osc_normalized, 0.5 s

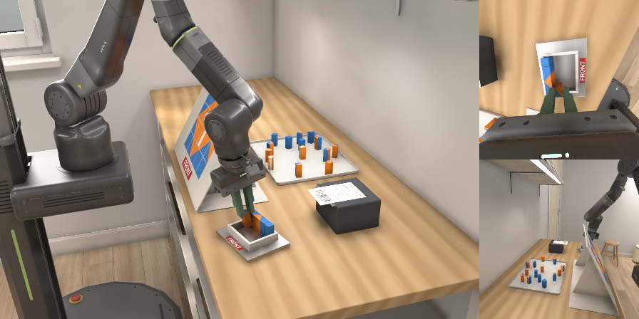R 409 -375 68, 15 5 -99, -95 -27 -16, 15. Base. Camera 163 -1298 650, 23 87 -43, 96 -27 -3

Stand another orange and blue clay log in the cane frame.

[0.001, 0.006, -0.038, 0.000, 0.000, 0.000, 0.43, 0.000, 0.000, 0.000]
